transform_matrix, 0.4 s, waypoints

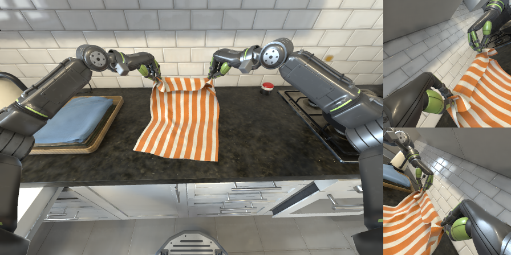R 620 -78 1122, 35 36 -86, 59 63 51, 0, tips 12 44 123, 22 49 125, 2 47 124, -12 46 121, -28 49 109. L 646 141 1105, 37 -34 -86, -64 58 -50, 0, tips 16 -37 125, 22 -51 126, 9 -51 126, -12 -47 122, -28 -50 110. Base. Head 0 45. Camera 106 0 1354, 71 0 -71, 0 -100 0
right matrix: -0.727 0.589 0.353 0.620 0.687 0.629 0.365 -0.078 -0.007 0.508 -0.861 1.122; gripper: 0.000; thumb: 0.012 0.044 0.123; index: 0.022 0.049 0.125; middle: 0.002 0.047 0.124; ring: -0.012 0.046 0.121; little: -0.028 0.049 0.109
left matrix: -0.674 -0.639 0.372 0.646 -0.739 0.582 -0.339 0.141 0.000 -0.503 -0.864 1.105; gripper: 0.000; thumb: 0.016 -0.037 0.125; index: 0.022 -0.051 0.126; middle: 0.009 -0.051 0.126; ring: -0.012 -0.047 0.122; little: -0.028 -0.050 0.110
base: 0.000 0.000 0.000
head: -0.001 0.785

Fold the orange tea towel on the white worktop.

right matrix: -0.764 0.561 0.320 0.610 0.645 0.668 0.370 -0.078 -0.006 0.489 -0.872 1.105; thumb: 0.019 0.073 0.107; index: 0.019 0.029 0.115; middle: 0.005 0.040 0.120; little: -0.027 0.049 0.109
left matrix: -0.707 -0.619 0.342 0.643 -0.707 0.619 -0.343 0.141 0.001 -0.484 -0.875 1.085; thumb: 0.019 -0.075 0.106; index: 0.018 -0.029 0.115; middle: 0.005 -0.039 0.120; little: -0.028 -0.049 0.110
head: 0.000 0.785
